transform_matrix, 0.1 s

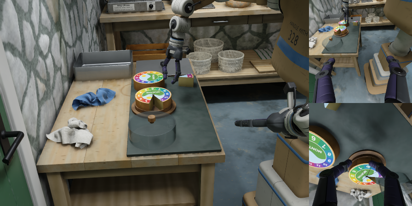R 392 -481 109, 24 8 -97, -37 93 -1, 42, tips 0 -30 146, 0 29 147. L 289 157 248, -7 -86 -51, -99 11 -4, 126, tips 0 75 146, 0 -74 147. Base. Camera 701 813 707, -16 -87 -47, -98 20 -4
right matrix: -0.899 -0.368 0.238 0.392 -0.359 0.930 0.082 -0.481 -0.251 -0.012 -0.968 0.109; gripper: 0.042; thumb: 0.000 -0.030 0.146; index: 0.000 0.029 0.147
left matrix: -0.089 -0.993 -0.072 0.289 -0.507 0.108 -0.855 0.157 0.857 -0.040 -0.513 0.248; gripper: 0.126; thumb: 0.000 0.075 0.146; index: 0.000 -0.074 0.147
base: 0.000 0.000 0.000

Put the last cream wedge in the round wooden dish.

right matrix: -0.927 -0.147 0.345 0.338 -0.138 0.989 0.049 -0.527 -0.348 -0.002 -0.937 0.108
left matrix: -0.089 -0.993 -0.072 0.289 -0.506 0.107 -0.856 0.158 0.858 -0.040 -0.512 0.248
